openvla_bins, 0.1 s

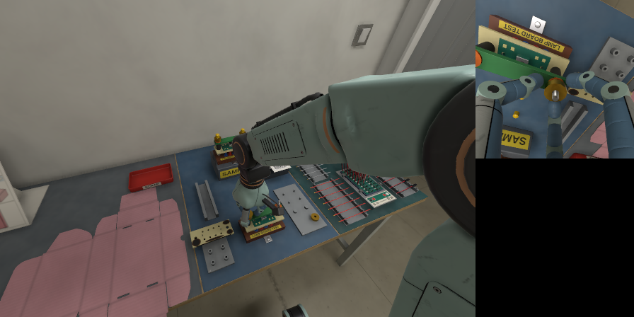R 33 165 572, -1 74 67, -98 14 -17, 32, tips 0 -24 147, 21 12 147, -21 12 147. Base. Camera 611, 0 -75 -67

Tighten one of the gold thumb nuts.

128 128 128 128 95 99 58 128 128 128 128 128 128 128 128 128 128 128 128
